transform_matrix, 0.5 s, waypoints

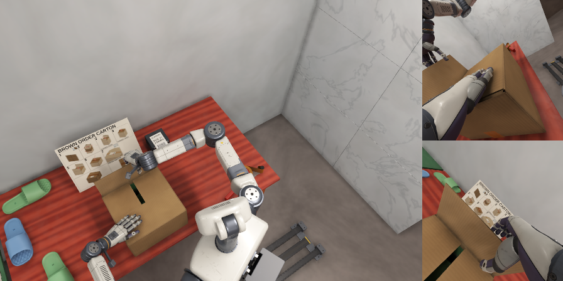R 656 -134 330, 12 -1 -99, 98 -13 12, 70, tips 15 4 124, 21 89 125, 4 90 125, -13 90 122, -27 89 109. L 514 118 147, -3 -33 -94, 12 94 -33, 31, tips 56 -104 75, 27 -144 96, 5 -155 100, -17 -145 98, -39 -122 87. Base. Camera -69 313 1724, 29 -47 -83, -84 -55 2
right matrix: 0.129 0.985 0.117 0.656 0.992 -0.128 -0.009 -0.134 0.006 0.117 -0.993 0.330; gripper: 0.070; thumb: 0.015 0.004 0.124; index: 0.021 0.089 0.125; middle: 0.004 0.090 0.125; ring: -0.013 0.090 0.122; little: -0.027 0.089 0.109
left matrix: -0.993 0.115 -0.030 0.514 0.118 0.937 -0.327 0.118 -0.010 -0.329 -0.944 0.147; gripper: 0.031; thumb: 0.056 -0.104 0.075; index: 0.027 -0.144 0.096; middle: 0.005 -0.155 0.100; ring: -0.017 -0.145 0.098; little: -0.039 -0.122 0.087
base: 0.000 0.000 0.000

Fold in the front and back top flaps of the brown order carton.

right matrix: 0.130 0.992 0.003 0.578 0.992 -0.130 -0.002 -0.101 -0.002 0.003 -1.000 0.304; ring: -0.013 0.091 0.121; little: -0.028 0.092 0.108
left matrix: -0.993 0.112 -0.036 0.513 0.117 0.947 -0.300 0.120 0.001 -0.302 -0.953 0.141; gripper: 0.027; index: 0.026 -0.141 0.098; middle: 0.003 -0.148 0.108; ring: -0.018 -0.138 0.103; little: -0.040 -0.124 0.084
